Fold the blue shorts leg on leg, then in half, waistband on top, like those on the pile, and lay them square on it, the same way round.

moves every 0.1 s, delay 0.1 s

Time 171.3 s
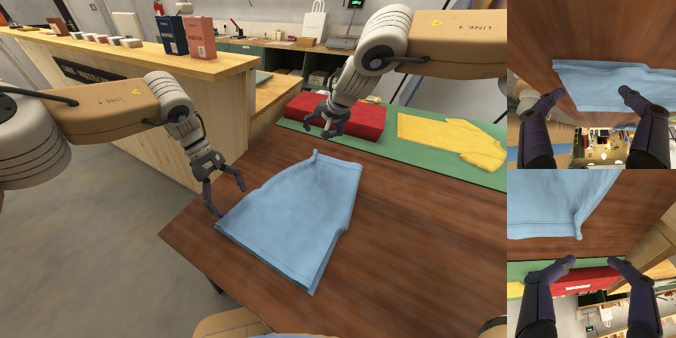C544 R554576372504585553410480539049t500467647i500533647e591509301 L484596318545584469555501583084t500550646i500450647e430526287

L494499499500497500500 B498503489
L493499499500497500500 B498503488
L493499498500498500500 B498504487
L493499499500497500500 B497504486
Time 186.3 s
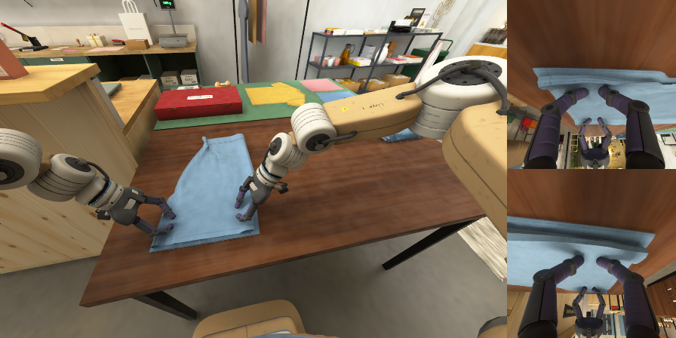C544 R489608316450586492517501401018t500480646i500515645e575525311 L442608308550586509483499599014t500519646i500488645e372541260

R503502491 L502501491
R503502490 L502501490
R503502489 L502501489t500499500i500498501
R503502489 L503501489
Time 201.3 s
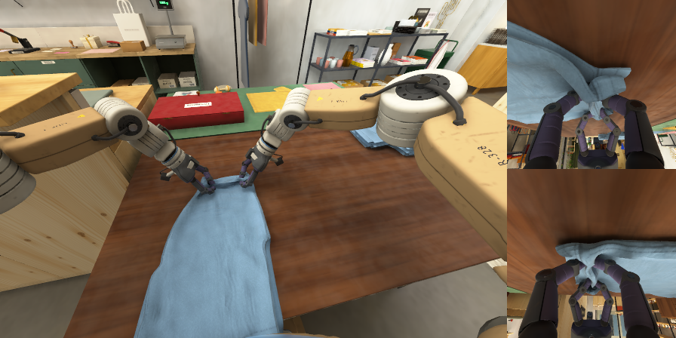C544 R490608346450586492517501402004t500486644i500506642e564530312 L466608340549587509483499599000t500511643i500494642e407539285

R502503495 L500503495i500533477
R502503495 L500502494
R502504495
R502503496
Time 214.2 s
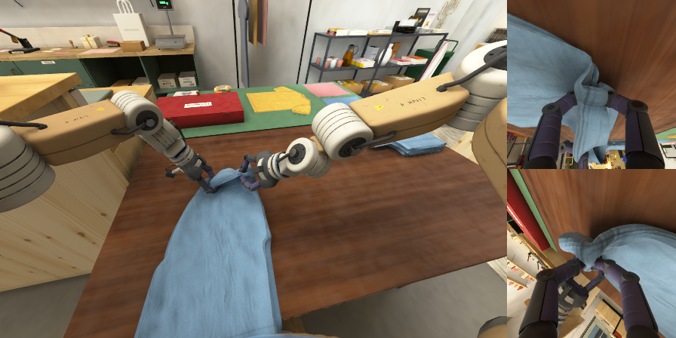C544 R491592337442567546514564424003t500487644i500506642e583520308 L468609341542590508482500598005t500514644i500492642e415537287

L500502495t500497500i500504500
L500502495t500490496i500512495
L500502495t500483493i500521490
Lt500476488i500531481
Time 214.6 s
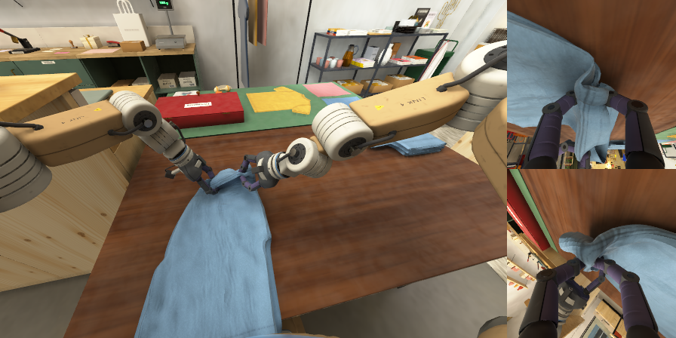C544 R491592337442567546514564424003t500487644i500506642e583520308 L468609340542590508482499598005t500514644i500492643e414537287

L500501496
L500501495t500475486i500532478
L500502495t500474485i500533477
L500502495
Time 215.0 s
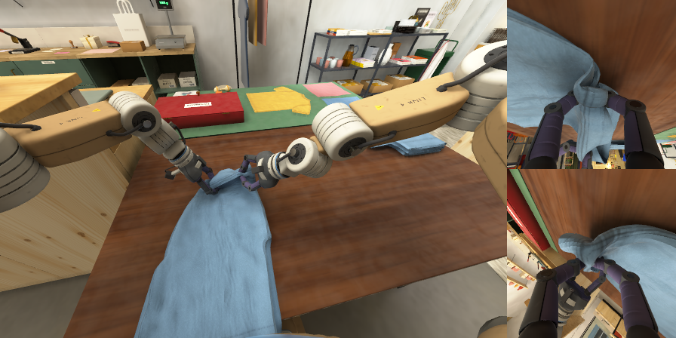C544 R491592337442567546514564424003t500487644i500506642e583520308 L469609339542590508482499598000t500511643i500494642e413537286

L500501495
L500501495
hold
hold
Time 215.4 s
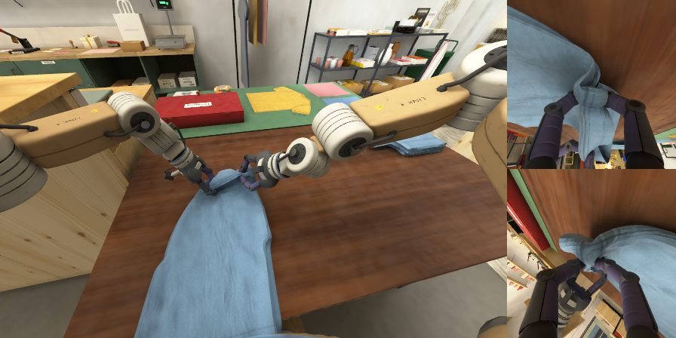C544 R491592337442567546514564424003t500487644i500506642e583520308 L469609338542590508482500598000t500511643i500494642e412537286

hold
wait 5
L498498496502500501500
R500498498 L497494495505500501500
R500497497501500500500 L495491495508500500500i500534476
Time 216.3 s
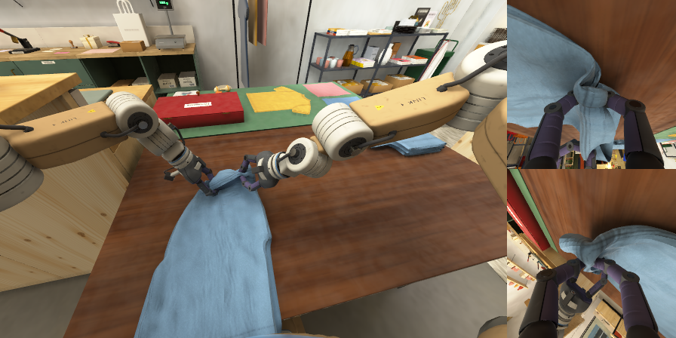C544 R491592337442567546514564424003t500487644i500506642e583520308 L468608338541591510482497598000t500511643i500494642e411537286

R500496497502500501500 L496488494509500500500
R500497497 L496486493510500500500
R501498497501500500500 L497485494511500500500
R501497496502500500500 L498487493511501501500
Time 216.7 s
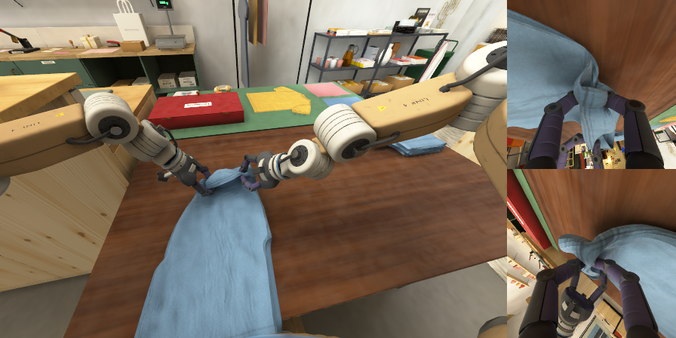C544 R492592336441566547513565425003t500487644i500506642e583520308 L467603336541588523482483597000t500511643i500494642e401537282

R500497496502500501500 L499488493512501501500
R501497497502500501500 L499488492513501501500
R501497497 L498488492513501501500
R500497496502500500500 L499488492513500501500
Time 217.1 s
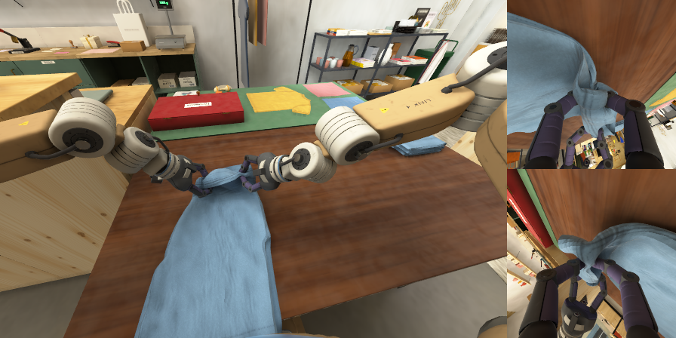C544 R492591335440564549513567427003t500487644i500506642e584520308 L466598334540583538484465592000t500511643i500494642e394537279

R500497496t500528484 L499489491512500501500i500534477
R501497496502500500500 L500490491513501501500
R501497496 L500491492513501501500
R501498496501500500500 L500493492511500501500
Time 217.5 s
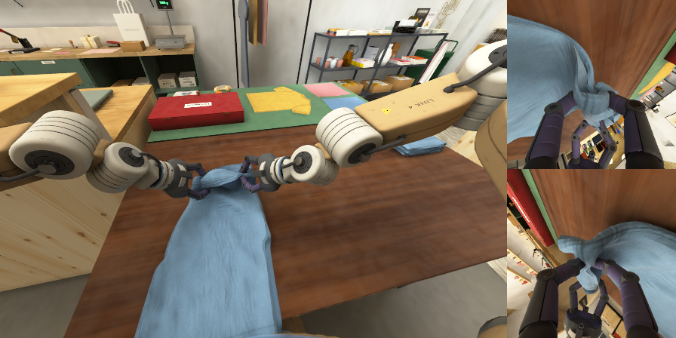C544 R492590334440563550513569429003t500487644i500506642e583520308 L466594331539575553485448584000t500511643i500495642e388537276

R501497497501500500500 L500494492511500501500
R501497497501500500500 L500495493510501502500
R501497497501500500500 L501495493509501501500
R501498497501500500500 L501496494508500501500
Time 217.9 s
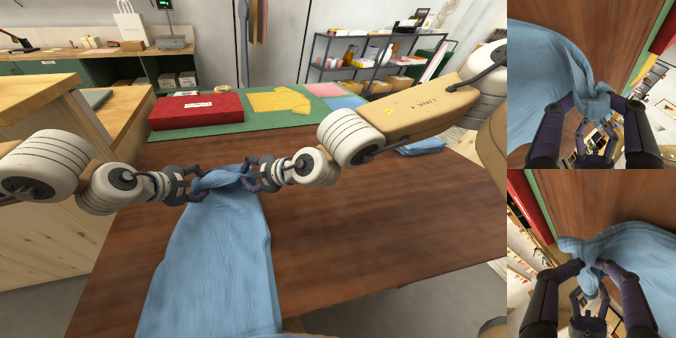C544 R492590333440562551513570429003t500487644i500506642e583520308 L466592329539566564487435575000t500511644i500495642e386539274

R500498497501500500500 L501498494507500501500
L501498496
L500498498
hold
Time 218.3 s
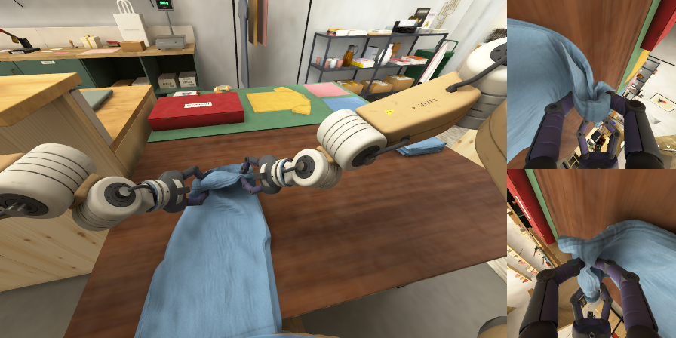C544 R492589333440562551513570430003t500487644i500506642e583519308 L466591327538562569488430570000t500511644i500495642e385541273

hold
hold
hold
L501497500
L501497501
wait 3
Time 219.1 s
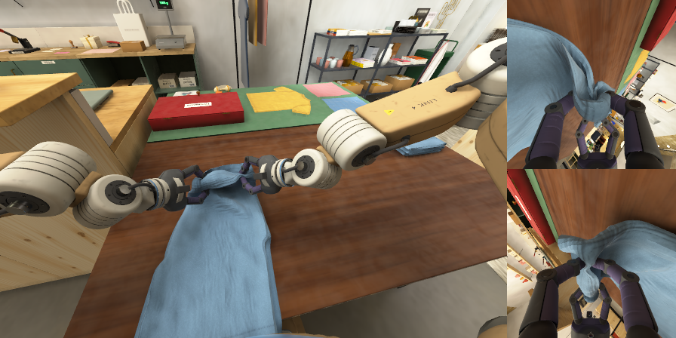C544 R492589333440562551513570430003t500487644i500506642e583519308 L466591328538562569488430570000t500511644i500495642e385541273

B496500500
B486500500
B474500500
R501497496 B462500500
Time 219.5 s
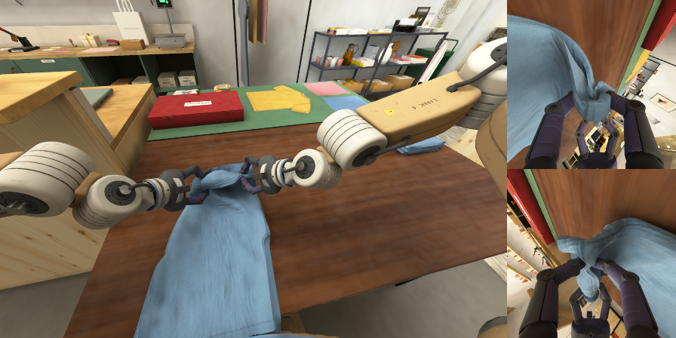C545 R492590332440562551513570430003t500487644i500506642e583519308 L466591327538562569488430570000t500511644i500495642e385541274

B451500500
B444500499
B438500499
B435500500
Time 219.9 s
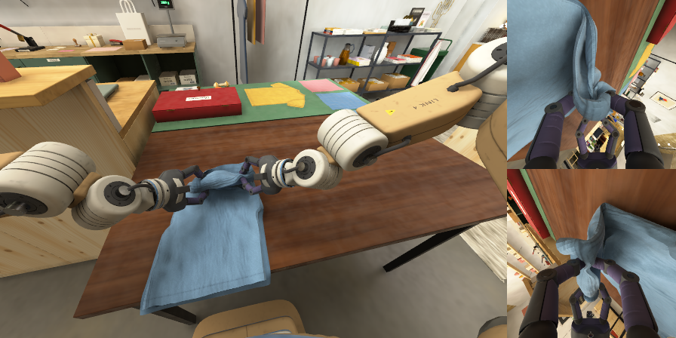C544 R492589332440562551513570430003t500487644i500506642e583519311 L466591327538562569488430570000t500511644i500495642e385541276

B436500500
B441500500
B445500500
B454500499
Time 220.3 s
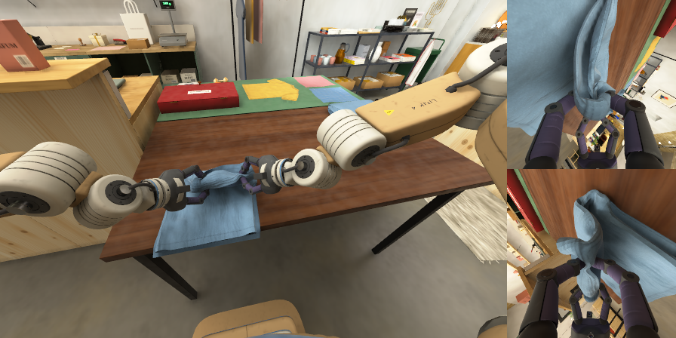C544 R492589333440562551513570430003t500487644i500506642e583519311 L466591328538562569488429570000t500511644i500495642e385541277

B463500499
B474500500
B488500500
hold
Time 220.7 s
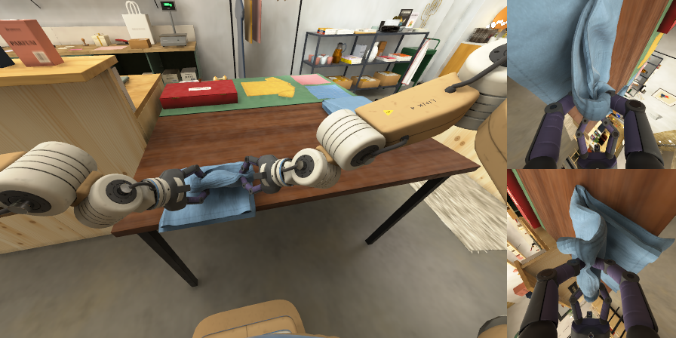C544 R492589334440562551513571430003t500487644i500506642e583520310 L466591329538562569488429570000t500511644i500495642e385541275

hold
hold
hold
hold
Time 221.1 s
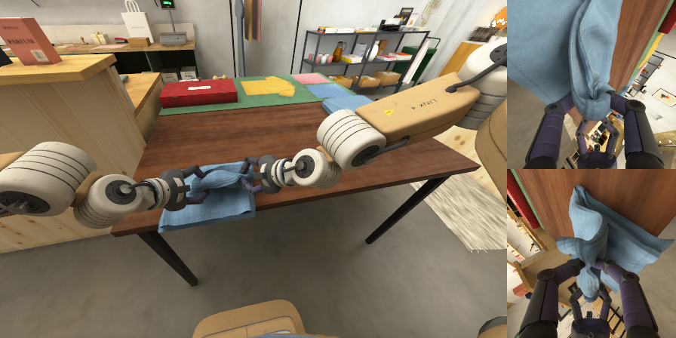C544 R492589333440562551513570430003t500487644i500506642e583519308 L466591328538562569488430570000t500511644i500495642e385541273

L500499499
R500499500
R500500499502500500500 L500499499502500500500
R501501496505500501500 L501500497505500501500
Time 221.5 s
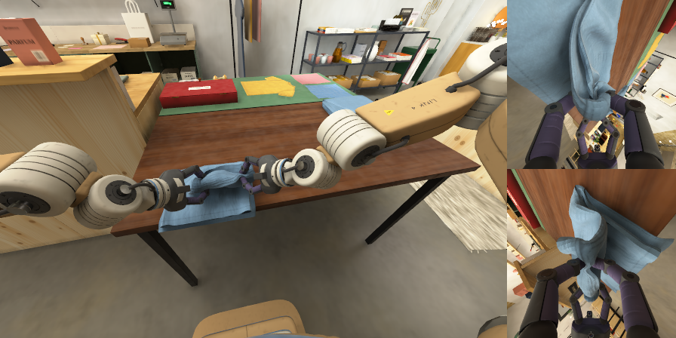C544 R492589333440562551513571430003t500487644i500506642e583519308 L466591328538561569488429570000t500511644i500495642e385541273

R501503494507500502500 L501501496507500501500
R502504494509500502500 L502502495509500501500
R501505494511500502500 L501502495511500502500
R500505493512500502500 L502502494512501502500
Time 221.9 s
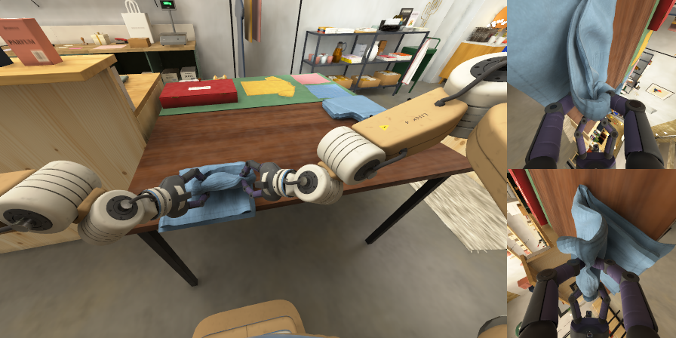C544 R493591331439554558511578439003t500487644i500506642e583524309 L467592327537554576489422561000t500511644i500495642e384546272

R500504492511499502500 L503502494511501502500
R500504492509499502500 L502502495510500501500
R499502493508499503500 L503500496509500501500
R498501494508499503500 L501499497509500501500e500547475
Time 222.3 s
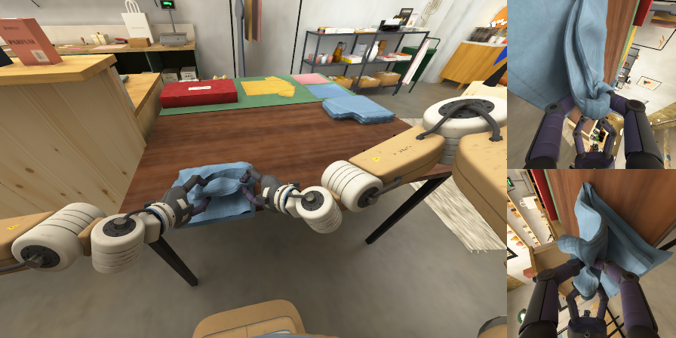C544 R492594329437543564509587451002t500487644i500505642e587538310 L467594325536543583491413549000t500511644i500495642e381560266

R501501497509500502500e502563489 L499499497509500501500
R503502499510500502500 L498500498510500501500
R504503499510501503500 L498501499511500502500
R502504498511501503500e491550481 L499502498511499502500
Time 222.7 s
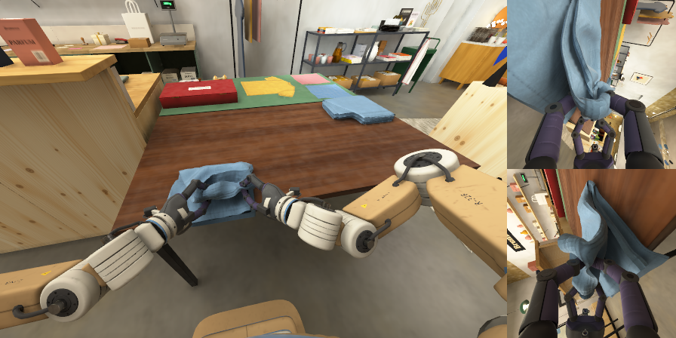C544 R493595327436535568508592461002t500486645i500505642e589563306 L467595324536534587494408539000t500511644i500495642e383579256

R501503497512501503500i500468478e496543479 L500501497511499501500
R501502496511501503500 L500501497510499501500
R501501497508501502500e501520487 L500500498508500501500t500475485i500532478
R500499498t500529483 L501498499t500475486i500531479
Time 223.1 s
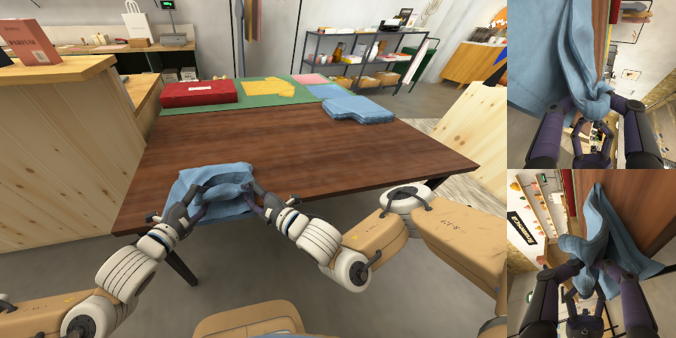C544 R493597326436523573505596474002t500486645i500505641e586580299 L467596324535523591495404526000t500511644i500495642e388590250

R500497499t500526486i500472483e504506495 L500497499t500479489i500527484
R500496499t500522489i500476487e505504496 L500495499t500484492i500521489
R500496499t500521490i500478489e505503497 L500495500t500485493i500518491
R500495499t500514494i500488495e504502498 L501496500t500491497i500509496
